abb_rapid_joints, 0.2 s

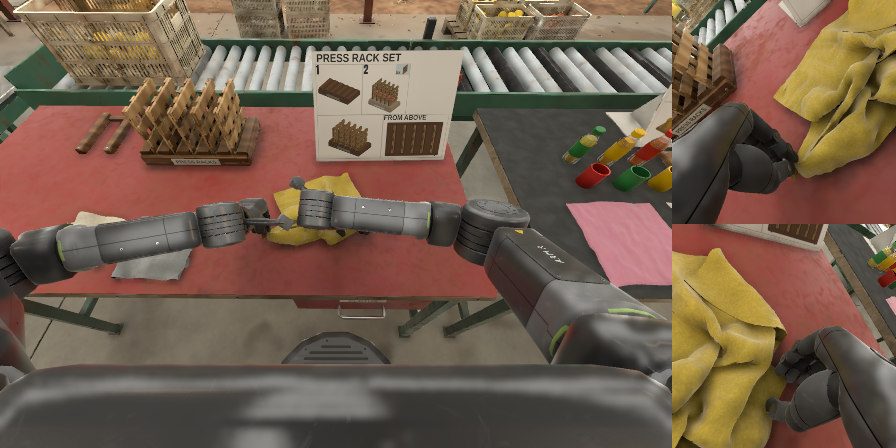R joints 57 10 -87 91 28 -112 128, 424 -34 818, 0 0 -100, 62 -79 0, 26, tips 15 27 125, 21 67 126, 4 68 126, -12 68 122, -28 70 109. L joints 56 53 -86 124 22 -74 82, 399 182 851, 0 0 -100, -100 -2 0, 0, tips 13 -43 124, 22 -51 126, 2 -50 126, -12 -47 122, -28 -49 109. Torso joints 338. Base. Head 0 57. Camera 68 2 1416, 53 0 -85, 0 -100 0
T_ROB_R: MoveAbsJ [56.9,9.6,-87.3,91.1,28.3,-112.1,128.3], vmax, fine, tool0;
T_ROB_R: g_MoveTo 26.0;
T_ROB_R: Set_thumb [15.2,26.6,124.6];
T_ROB_R: Set_index [20.8,67.4,125.5];
T_ROB_R: Set_middle [4.2,67.7,125.6];
T_ROB_R: Set_ring [-12.3,68.1,121.5];
T_ROB_R: Set_little [-27.8,70.1,109.0];
T_ROB_L: MoveAbsJ [55.7,53.0,-86.0,124.3,22.2,-74.4,81.8], vmax, fine, tool0;
T_ROB_L: g_MoveTo 0.0;
T_ROB_L: Set_thumb [13.1,-42.6,123.6];
T_ROB_L: Set_index [21.6,-51.0,125.9];
T_ROB_L: Set_middle [2.5,-49.7,125.7];
T_ROB_L: Set_ring [-12.3,-47.0,121.6];
T_ROB_L: Set_little [-27.7,-48.9,109.0];
Set_torso [338.4];
Set_base [0.0,0.0,0.0];
Set_head [0.1,57.4];

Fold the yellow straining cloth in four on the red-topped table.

T_ROB_R: MoveAbsJ [56.5,9.6,-87.5,90.7,28.0,-111.6,128.3], vmax, fine, tool0;
T_ROB_R: g_MoveTo 25.9;
T_ROB_R: Set_thumb [15.1,26.7,124.6];
T_ROB_R: Set_index [20.9,67.4,125.6];
T_ROB_R: Set_middle [4.2,67.6,125.6];
T_ROB_R: Set_ring [-12.4,68.0,121.5];
T_ROB_R: Set_little [-27.7,70.8,108.9];
T_ROB_L: Set_thumb [22.0,-84.1,97.1];
T_ROB_L: Set_index [17.9,-23.2,110.8];
T_ROB_L: Set_middle [5.1,-37.1,118.3];
T_ROB_L: Set_ring [-12.2,-47.4,121.4];
T_ROB_L: Set_little [-28.0,-48.6,108.9];
Set_base [0.0,0.2,0.0];
Set_head [0.2,57.3];
